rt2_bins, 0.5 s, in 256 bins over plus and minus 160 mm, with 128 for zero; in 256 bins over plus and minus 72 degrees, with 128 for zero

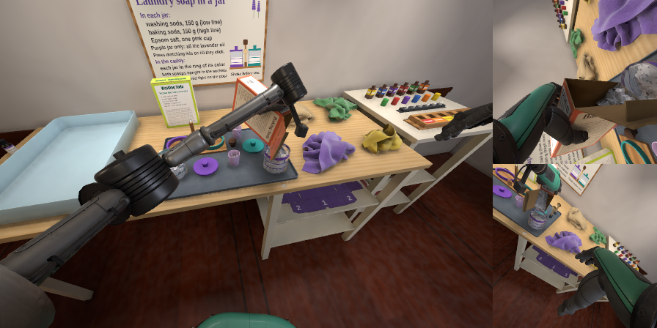R 396 -394 292, 0 1 -100, 97 25 0, 96, tips 15 -12 123, 21 106 124, 4 106 125, -13 107 122, -28 104 102. L 683 -45 229, 57 52 -63, -67 75 2, 54, tips 14 -5 124, 22 -75 126, 4 -75 125, -12 -75 122, -28 -88 110. Base. Head 3 37. Camera 143 4 496, 71 4 -70, 5 -100 -1

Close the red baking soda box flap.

0 128 128 128 128 128 128 0 128 128 128 128 128 128 128 128 128 128 128 128 128 128 128 137 136 129 118 139 127 150 128 128 128 128 128 128 128 128 128 128 128 128 128 128 128 128 128 128 128 128
